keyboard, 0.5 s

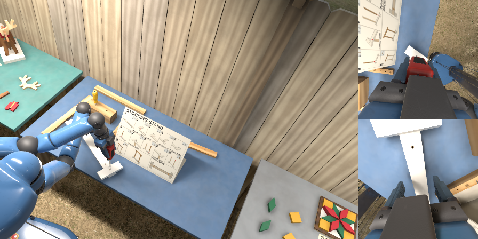R -331 1476 1031, -1 100 0, 79 1 61, 77. L -160 1313 814, 26 96 -13, -45 0 -89, 46. Base. Camera 1544, 12 77 63, 99 -15 0

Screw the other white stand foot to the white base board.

R> f27 w1 L> a1 f5 s1 x10
